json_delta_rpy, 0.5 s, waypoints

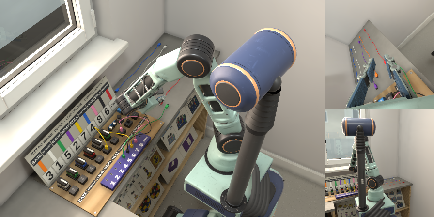R 397 -83 148, 13 -80 -58, -88 18 -45, 29. Base. Camera -216 727 1187, 40 -54 -74, -81 -59 0

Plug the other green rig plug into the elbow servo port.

{"arm": {"position": {"x": 5.1, "y": -51.1, "z": -110.6}, "rotation": {"roll": -5.7, "pitch": 27.7, "yaw": 18.2}}, "base": {"forward": 0.0, "left": -0.1, "turn_left": 0.0}}
